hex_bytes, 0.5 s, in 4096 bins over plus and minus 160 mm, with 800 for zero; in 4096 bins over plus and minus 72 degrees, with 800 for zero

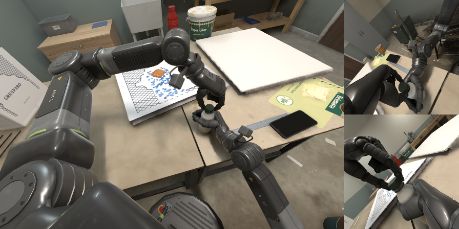R 51 409 304, -92 12 39, 39 1 92, 0, tips 17 42 120, 21 51 122, 5 36 116, -11 44 116, -28 84 110. L 94 339 287, 0 100 0, -98 0 22, 11, tips 16 -31 124, 16 -69 125, 6 -44 63, -10 -41 57, -22 -41 51. Camera 1237, -8 79 61, 100 10 0

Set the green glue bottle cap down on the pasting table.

8007FF801800800800FFF80080080080A81E8227F580C80D7FC81580D8008008007FB7FE7F87FC7FF270FFF8008008008008008008008008007FE7EE7F3800800800
